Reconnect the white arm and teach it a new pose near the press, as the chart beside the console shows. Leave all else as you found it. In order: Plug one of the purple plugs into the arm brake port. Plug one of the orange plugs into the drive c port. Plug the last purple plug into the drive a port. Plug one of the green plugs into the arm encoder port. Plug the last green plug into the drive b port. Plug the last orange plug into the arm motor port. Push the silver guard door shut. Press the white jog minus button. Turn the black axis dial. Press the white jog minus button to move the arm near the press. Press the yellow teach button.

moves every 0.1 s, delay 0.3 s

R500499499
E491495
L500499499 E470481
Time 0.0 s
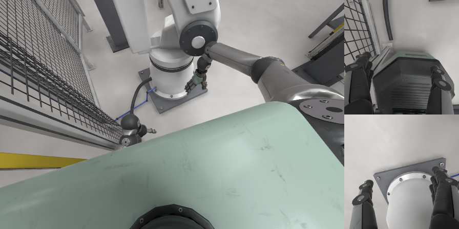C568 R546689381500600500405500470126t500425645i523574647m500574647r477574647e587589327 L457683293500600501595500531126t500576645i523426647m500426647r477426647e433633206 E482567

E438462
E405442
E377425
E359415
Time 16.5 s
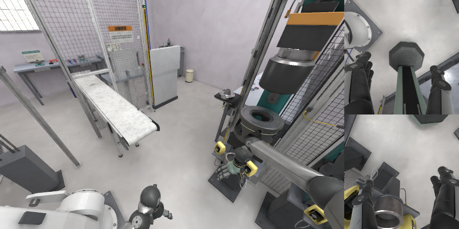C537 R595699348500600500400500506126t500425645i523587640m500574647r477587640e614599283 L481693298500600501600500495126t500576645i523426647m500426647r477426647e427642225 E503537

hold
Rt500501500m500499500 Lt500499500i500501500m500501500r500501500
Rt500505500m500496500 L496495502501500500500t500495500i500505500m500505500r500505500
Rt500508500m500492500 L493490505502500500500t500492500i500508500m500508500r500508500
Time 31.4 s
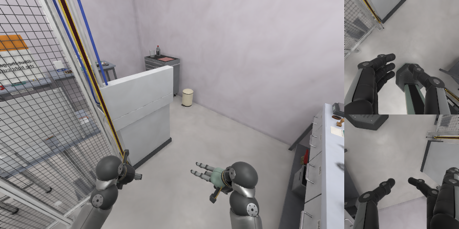C537 R548650317486594532424469557028t500476645i523598633m500522647r477598633e550644222 L453649324502594534600500494029t500524645i523478646m500478646r477478646e419641235 E503537

B519497498
B522497498
B525496497
B527495497
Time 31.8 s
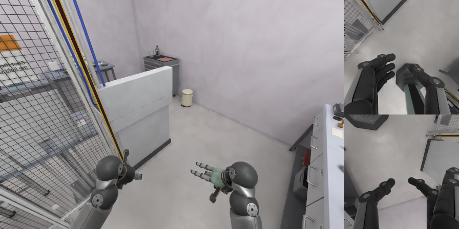C537 R548650317486594532424469557028t500476645i523598633m500522647r477598633e550644221 L453649323502594534600500495029t500524645i523478646m500478646r477478646e419641234 E503537

B530495497
B534495497
B536494497
B538494497
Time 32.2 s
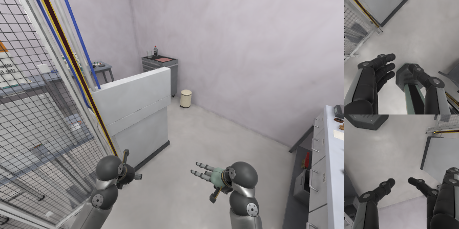C537 R548650317486594532424469557028t500476645i523598633m500522647r477598633e550644221 L453649323502594534600500495029t500524645i523478646m500478646r477478646e419641234 E503537

B540494496
B544493496
B546492496
B549492495
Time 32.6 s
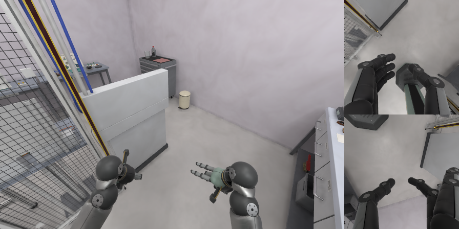C537 R548650317486594532424469557028t500476645i523598633m500522647r477598633e549644220 L453649323502594534600500495029t500524645i523478646m500478646r477478646e419641233 E503537

B551492495
B553491495
B555491495
B556491495
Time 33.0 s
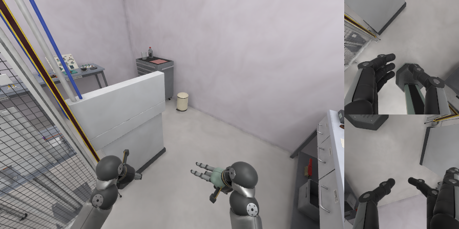C537 R548650317486594532424469557028t500476645i523598633m500522647r477598633e549644220 L453649323502594534600500495029t500524645i523478646m500478646r477478646e418641232 E503537

B558491495
B559490494
B561490494
B563490494
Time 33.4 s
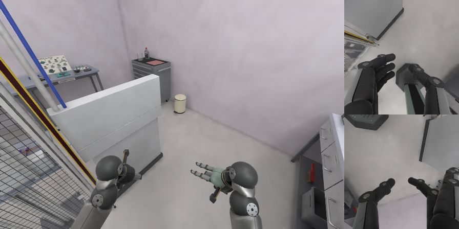C537 R548650317486594532424469557028t500476645i523598633m500522647r477598633e549644219 L453649323502594534600500495029t500524645i523478646m500478646r477478646e418641232 E503537

B564489494
B565489494
B566489494
B568489494
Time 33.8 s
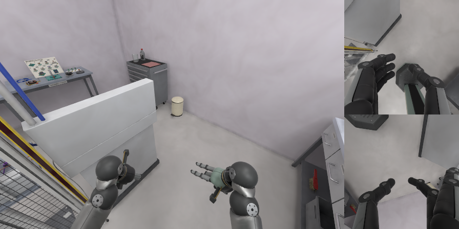C537 R548650317486594532424469557028t500476645i523598633m500522647r477598633e549644219 L453649323502594534600500494029t500524645i523478646m500478646r477478646e418641232 E503537

B569489494
B568489494
B568489493
B570488493
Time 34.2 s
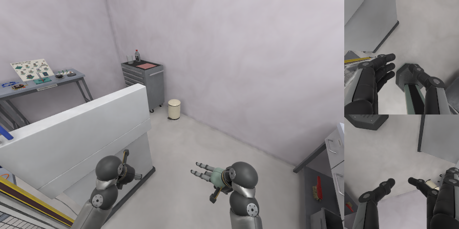C537 R548650317486594532424469557028t500476645i523598633m500522647r477598633e549644219 L453649323502594534600500495029t500524645i523478646m500478646r477478646e418641231 E503537

B571488493
B569488494
B570489494
B570489494
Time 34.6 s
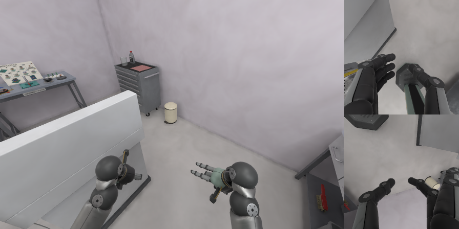C537 R548650317486594532424469557028t500476645i523598633m500522647r477598633e549644219 L453649323502594534600500494029t500524645i523478646m500478646r477478646e418641231 E503537

B569489493
B568488493
B569488494
B568489494
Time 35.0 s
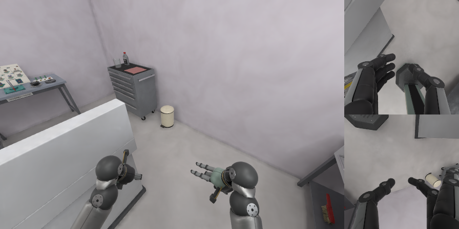C537 R548650316486594532424469557028t500476645i523598633m500522647r477598633e549643218 L453649323502594534600500495029t500524645i523478646m500478646r477478646e418641231 E503537

B568489494
B566489494
B564489494
B563490494
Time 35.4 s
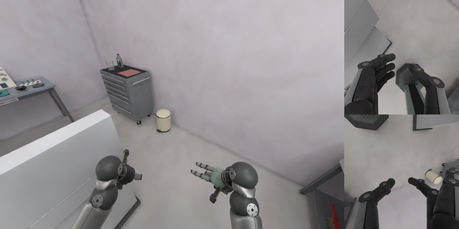C537 R548650317485594532424469557028t500476645i523598633m500522647r477598633e549644218 L453649323502594534600500495029t500524645i523478646m500478646r477478646e418641231 E503537

B563490494
B561490494
B560490494
B559490495
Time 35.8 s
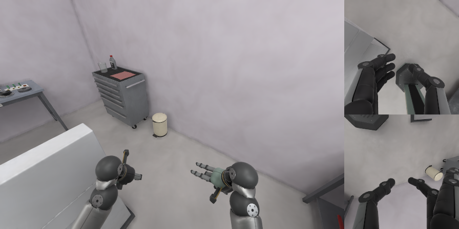C537 R548650316485594532424469557028t500476645i523598633m500522647r477598633e549643218 L453649323502594534600500495029t500524645i523478646m500478646r477478646e418641231 E503537

B557491495
B555491495
B553491495
B550492495
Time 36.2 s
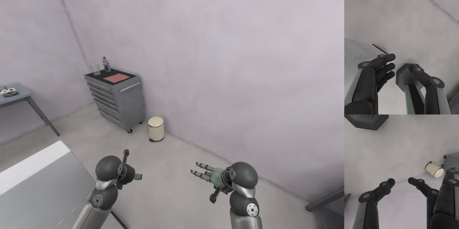C537 R548650316486594532424469557028t500476645i523598633m500522647r477598633e549643218 L453649323502594534600500495029t500524645i523478646m500478646r477478646e418641231 E503537

B549492495
B546492496
B545493496
B542494496
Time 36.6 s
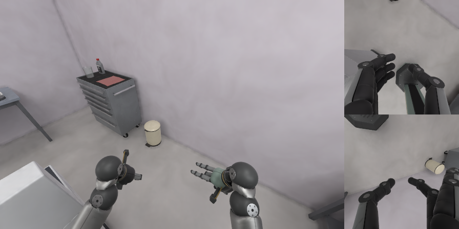C537 R548650316485594532424469557028t500476645i523598633m500522647r477598633e549643219 L453649323502594534600500495029t500524645i523478646m500478646r477478646e418641232 E503537

B539494496
B536494497
B534494497
B532495497
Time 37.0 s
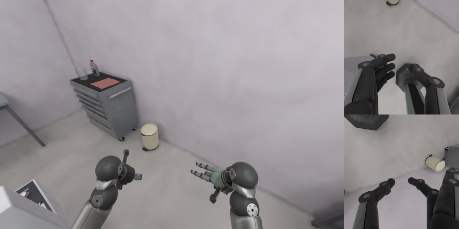C537 R548650316485594532424469557028t500476645i523598633m500522647r477598633e549643219 L453649323502594534600500495029t500524645i523478646m500478646r477478646e418641232 E503537

B530495497
B526496498
B523496498
B520497498
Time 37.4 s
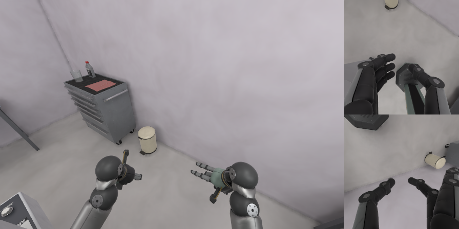C537 R548650316485594532424469557028t500476645i523598633m500522647r477598633e549643220 L453649323502594534600500495029t500524645i523478646m500478646r477478646e418641233 E503537

B517497498
B514498499
B511498499
B508499499
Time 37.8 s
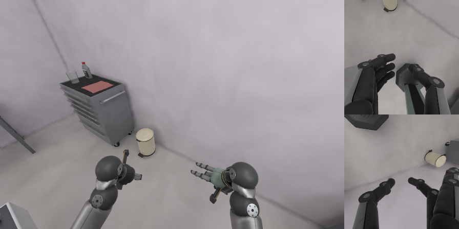C537 R548650316485594532424469557028t500476645i523598633m500522647r477598633e550643220 L453649323502594534600500495029t500524645i523478646m500478646r477478646e419641233 E503537

B505499499
hold
hold
hold
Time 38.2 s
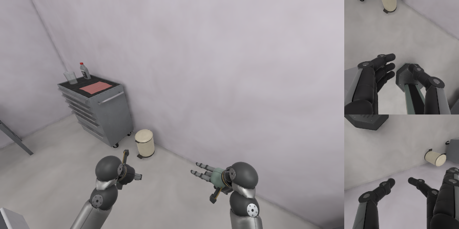C537 R548650316485594532424469557028t500476645i523598633m500522647r477598633e550643221 L453649323502594534600500495029t500524645i523478646m500478646r477478646e419641234 E503537

B501500500
B503500502
B506500504
B509501506
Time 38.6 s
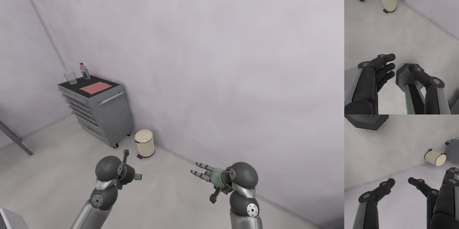C537 R548650316486594532424469557028t500476645i523598633m500522647r477598633e550643222 L453649323502594534600500495029t500524645i523478646m500478646r477478646e419641235 E503537

B512501508
B515501511
B519502513
B522502515
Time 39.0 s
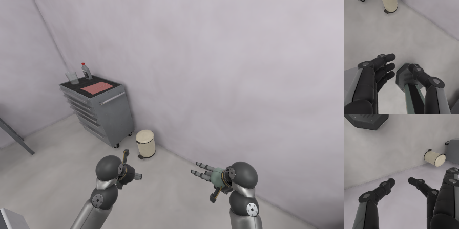C537 R548650317485594532424469557028t500476645i523598633m500522647r477598633e550644222 L453649323502594534600500495029t500524645i523478646m500478646r477478646e419641235 E503537

B525502517
B528503519
B531503521
B534503523
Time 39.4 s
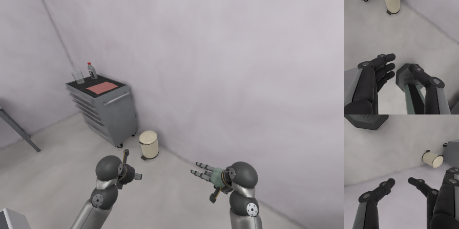C537 R548650317486594532424469557028t500476645i523598633m500522647r477598633e550644221 L453649323502594534600500495029t500524645i523478646m500478646r477478646e419641235 E503537

B536504525
B539504528
B541504529
B545505531
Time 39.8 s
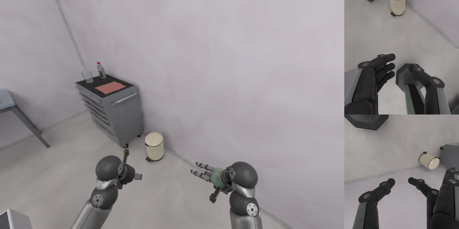C537 R548650317485594532424469557028t500476645i523598633m500522647r477598633e550644220 L453649323502594534600500495029t500524645i523478646m500478646r477478646e419641234 E503537

B548505532
B549505534
B551506535
B553506537
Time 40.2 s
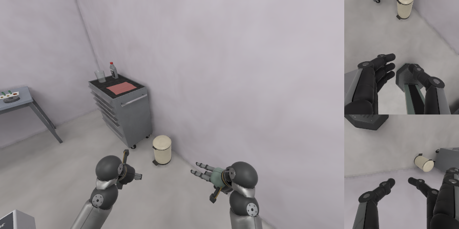C537 R548650317485594532424469557028t500476645i523598633m500522647r477598633e550644219 L452649324502594534600500495029t500524645i523478646m500478646r477478646e419641234 E503537

B556506538
B558507540
B560507542
B561507543
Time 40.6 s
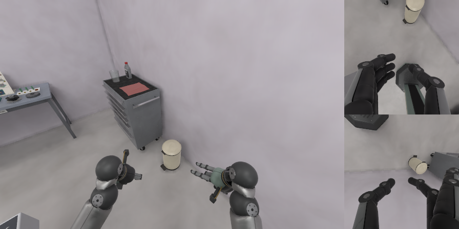C537 R548650317486594532424469557028t500476645i523598633m500522647r477598633e550643218 L453649323502594534600500495029t500524645i523478646m500478646r477478646e419641233 E503537

B562507543
B563507543
B565508544
B567508546
